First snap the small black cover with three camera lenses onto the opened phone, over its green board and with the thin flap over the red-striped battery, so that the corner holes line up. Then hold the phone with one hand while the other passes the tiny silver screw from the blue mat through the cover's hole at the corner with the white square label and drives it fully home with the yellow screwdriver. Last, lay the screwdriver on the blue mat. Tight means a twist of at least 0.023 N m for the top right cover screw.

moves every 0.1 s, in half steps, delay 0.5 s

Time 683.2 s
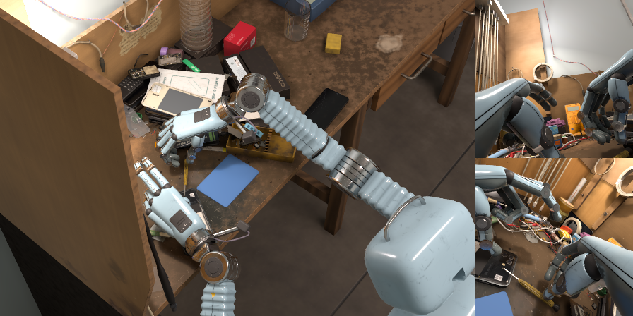C552 R467836511500600492400500494014t516576626i525607628m506607628r489613622l472616606e563826492 L457829488477559577566568467108t514471626i525345628m506345627r491437572l479439562e492863373

hold
hold
hold
hold
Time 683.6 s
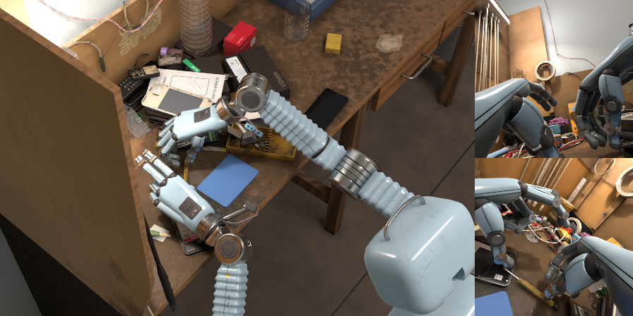C552 R467836511500600492400500493014t516576626i525607628m506607628r489613622l472616606e563826492 L458830494469560574569568474108t514471626i525345628m506345627r491437572l479439562e496865383

hold
R503498500
hold
L500498500
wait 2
L501500499
hold
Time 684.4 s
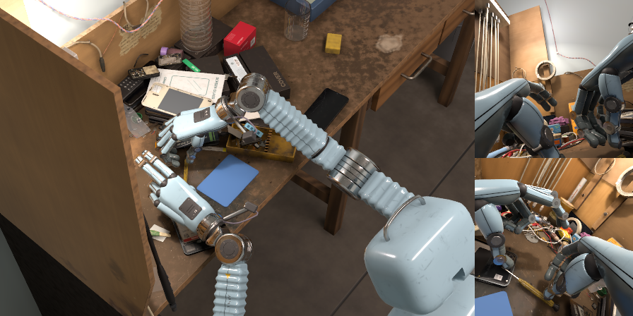C552 R467836511500600492400500493014t516576626i525607628m506607628r489613622l472616606e563826492 L458830493469560574569568474108t514471626i525345628m506345627r491437572l479439562e496865383

L501502499
L501502499
L500502497
L500502497
L500504497
hold
